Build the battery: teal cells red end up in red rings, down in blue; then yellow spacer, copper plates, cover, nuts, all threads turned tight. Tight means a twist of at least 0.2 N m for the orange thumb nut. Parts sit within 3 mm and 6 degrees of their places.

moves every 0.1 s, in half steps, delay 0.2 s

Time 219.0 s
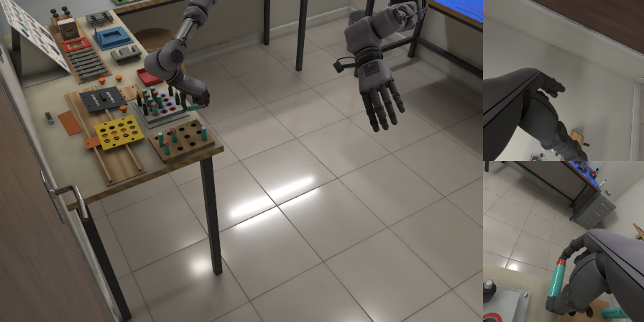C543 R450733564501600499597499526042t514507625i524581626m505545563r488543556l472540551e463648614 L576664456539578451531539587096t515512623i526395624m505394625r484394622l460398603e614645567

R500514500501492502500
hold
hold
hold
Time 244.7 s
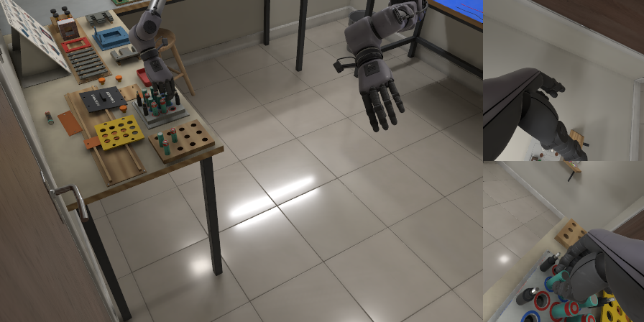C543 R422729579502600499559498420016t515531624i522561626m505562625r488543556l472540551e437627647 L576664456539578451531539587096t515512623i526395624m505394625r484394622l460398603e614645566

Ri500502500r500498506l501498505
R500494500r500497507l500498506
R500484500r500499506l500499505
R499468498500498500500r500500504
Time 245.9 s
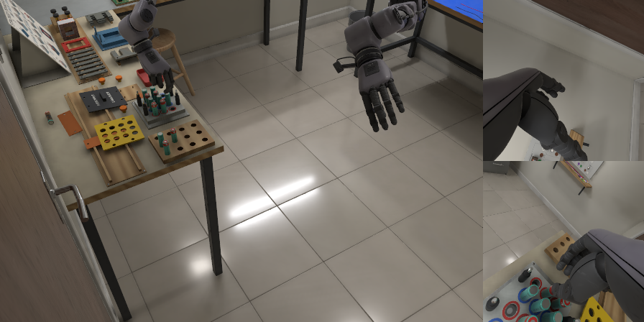C543 R423716565501600499576498435022t515528624i522565626m505565625r489540566l473538559e434629638 L575664456539578451531539587096t515512623i526395624m505394625r484394622l460398603e614645567

R503500396501470502500
R502500399501472502500
R502498399501472502500
R503502406500472503500
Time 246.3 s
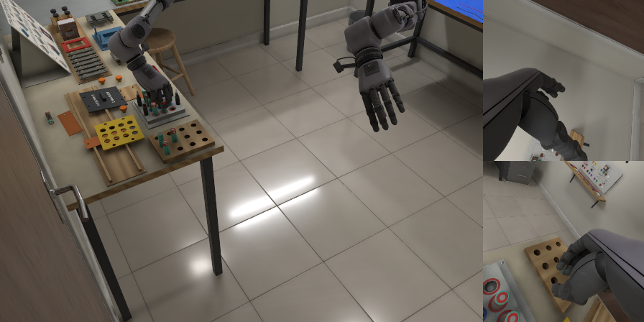C543 R423716546501600500587499451022t515528624i522565626m505565625r489540566l473538559e439639619 L576664456539578451531539587096t515512623i526395624m505394625r484394622l460398603e614645567

R502512422498474501500
R502518449500480500500
R501522474501486502500
R501518494501492502500
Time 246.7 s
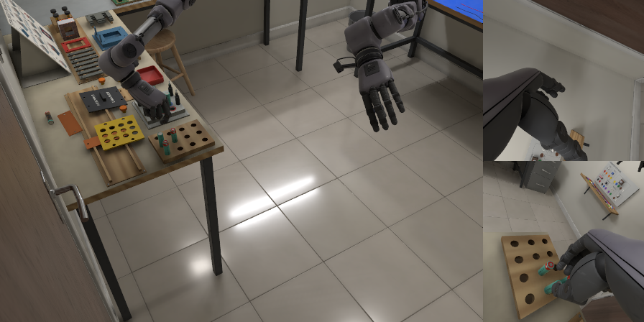C543 R424717526501600500595499470022t515528624i522565626m505565625r489540566l473538559e443641591 L576664456539578451531539587096t515512623i526395624m505394625r484394622l460398603e614645567

hold
R500502500
hold
hold
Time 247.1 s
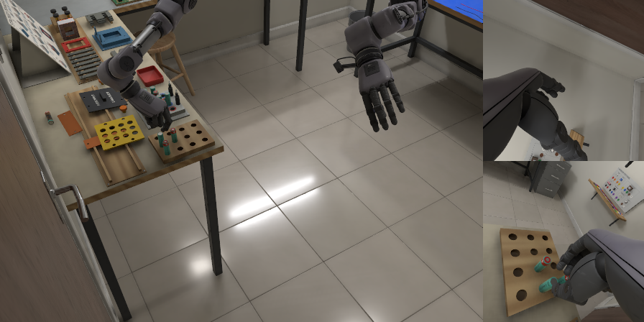C543 R424720523500600500597500477022t515528624i522565626m505565625r489540566l473538559e444639582 L576664456539578451531539587096t515512623i526395624m505394625r484394622l460398603e614645566

R500510500t500498500i500503500m500503500
R500522500
R502530499t500498500
R500532500
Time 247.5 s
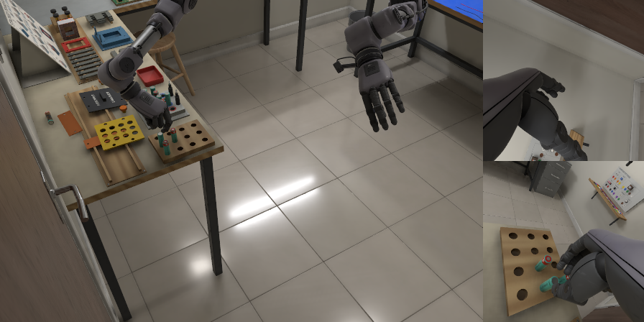C543 R424722523500600500597500477024t515527624i522567626m505566625r489540566l473538559e444639581 L576664456539578451531539587096t515512623i526395624m505394625r484394622l460398603e614645566

R500530500
R499524498
R499514498
R500504500
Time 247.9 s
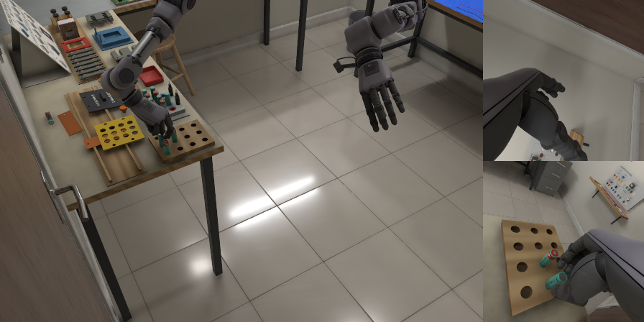C543 R424729522500600500597500477027t515526624i522568626m505568625r489540566l473538559e444636573 L576664456539578451531539587096t515512623i526395624m505394625r484394622l460398603e614645566

hold
hold
Rt500504500i500495500m500497500
Rt500505500i499494500m500495500
